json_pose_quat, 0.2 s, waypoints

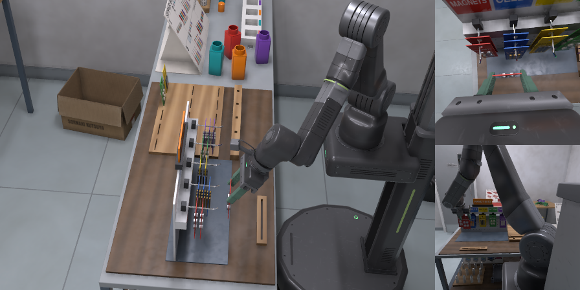R 480 405 210, 50 1 -87, 2 -100 0, 54. Base. Camera 491 1485 1375, 3 -73 -68, -100 -7 4
{"arm": {"position": [0.480, 0.405, 0.210], "rotation": [0.001, -0.966, -0.012, -0.258], "gripper": 0.054}, "base": [0.000, 0.000, 0.000]}

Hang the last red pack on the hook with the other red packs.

{"arm": {"position": [0.485, 0.446, 0.204], "rotation": [0.000, -0.966, -0.012, -0.258], "gripper": 0.050}}
